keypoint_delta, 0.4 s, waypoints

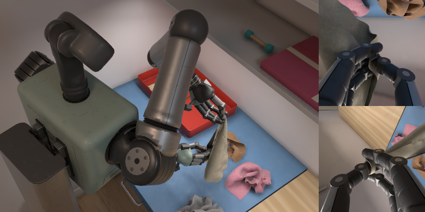R 219 952 849, 65 65 -40, -56 76 34, 0, tips 0 -4 144, 23 -6 143, 0 10 150, -23 -6 143. L 201 1201 878, 92 27 27, -28 -1 96, 0, tips 0 7 144, 23 8 143, 0 -8 149, -23 5 144. Base. Camera 1349, 0 73 69, 100 -1 0

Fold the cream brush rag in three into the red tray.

R500500500502496499497503502t500513494i500499499m500483493r500500500 L500500500t500486493i500500500m500515494r500502499 B500500500
